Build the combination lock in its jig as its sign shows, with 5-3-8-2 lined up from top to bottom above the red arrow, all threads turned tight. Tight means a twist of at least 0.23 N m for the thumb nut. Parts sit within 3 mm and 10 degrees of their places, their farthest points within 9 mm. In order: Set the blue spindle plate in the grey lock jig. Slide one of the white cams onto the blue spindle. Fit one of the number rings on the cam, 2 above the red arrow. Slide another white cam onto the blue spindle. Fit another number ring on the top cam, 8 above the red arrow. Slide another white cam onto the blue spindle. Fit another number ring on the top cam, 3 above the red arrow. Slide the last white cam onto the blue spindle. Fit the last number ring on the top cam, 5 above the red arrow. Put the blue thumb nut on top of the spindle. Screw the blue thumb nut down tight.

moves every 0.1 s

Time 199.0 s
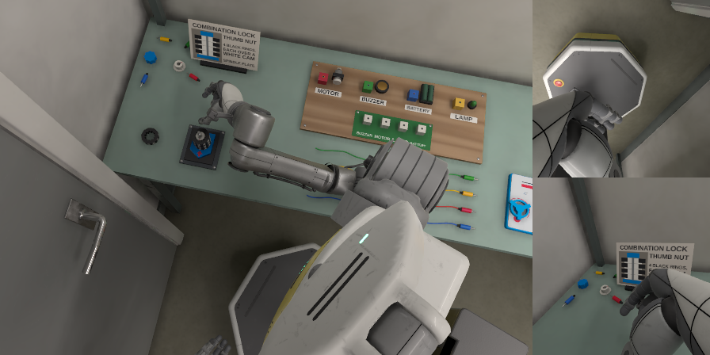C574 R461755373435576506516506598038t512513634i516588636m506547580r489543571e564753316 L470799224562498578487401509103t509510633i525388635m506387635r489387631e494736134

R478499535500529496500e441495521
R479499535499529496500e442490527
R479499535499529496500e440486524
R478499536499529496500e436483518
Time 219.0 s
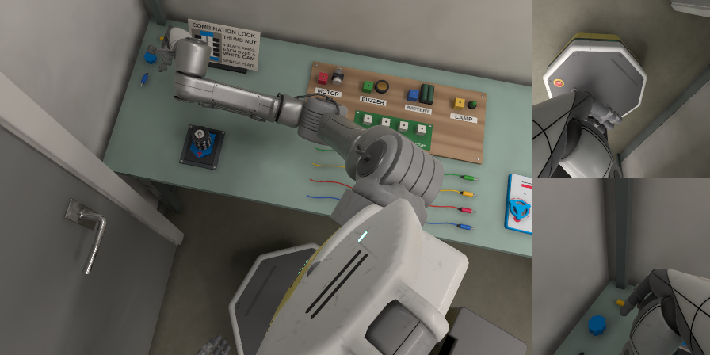C574 R430761414447585502512505599037t513514634i516587635m507547580r489544571e537735353 L470799225562499578487401509103t509510633i525388635m506387635r489387631e494736134

R477513524501525495500e441486493
R483514514500520496500
R490511506500513498500
R496505502
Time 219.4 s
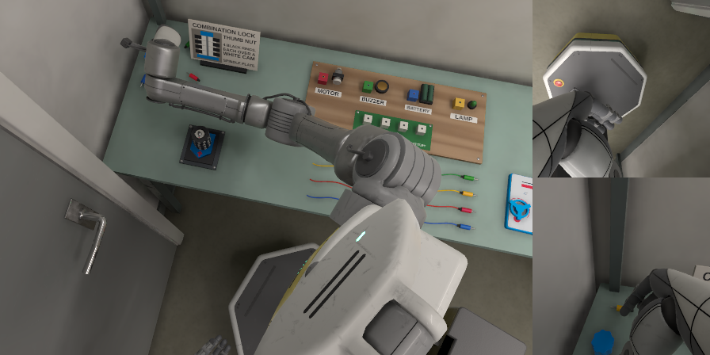C574 R423767420453587514536505593037t513514634i516587635m507547580r489544571e518730350 L470799224562498578487401509103t509510633i525388635m506387635r489387631e494736134

hold
hold
hold
R497506501t500501500i500496500
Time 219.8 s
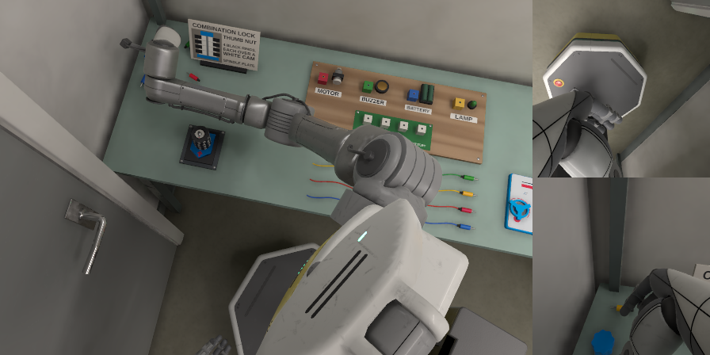C574 R423767421453587514536504593037t513514634i516587635m507547580r489544571e517730350 L470799224562498578487401509103t509510633i525388635m506387635r489387631e494736134

R494513502t500502500i500495500
R492517502t500502500i500495500
R492517502t500502500i500495500
R494513502t500502500i500495500
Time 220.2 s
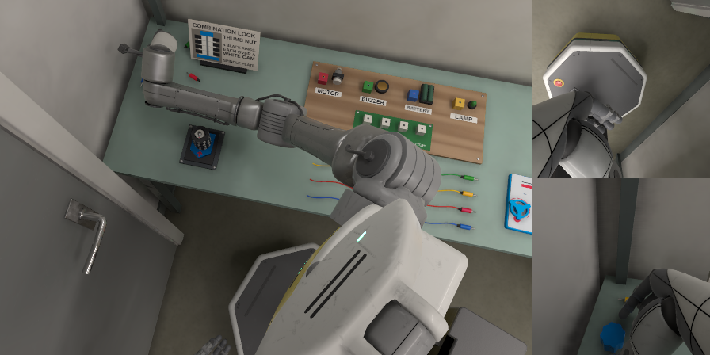C574 R420775422454587514536504593032t513516634i516580635m507547580r489544571e513729348 L470799224562498578487401509103t509510633i525388635m506387635r489387631e494736134

R496507501t500503500i500495500
R499503500t501504500i500495500
Rt501504500i500495500
Rt501504500i500495500
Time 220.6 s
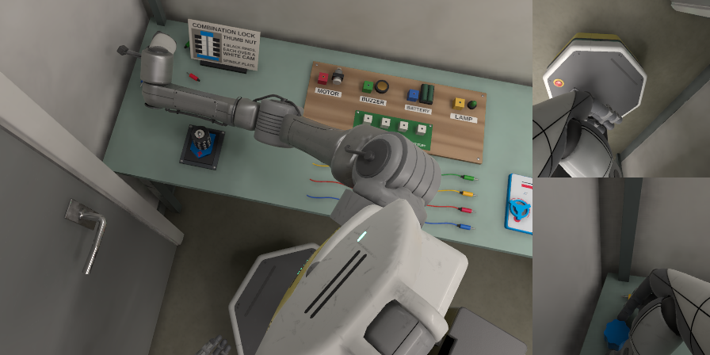C574 R419776422453587514536504593024t514520634i516574636m507547580r489544571e511728348 L470799224562498578487401509103t509510633i525388635m506387635r489387631e494736134

Rt501505500i500494500
Rt501505500i500494500
Rt501505500i501494500
R501499500t500503500i500496499
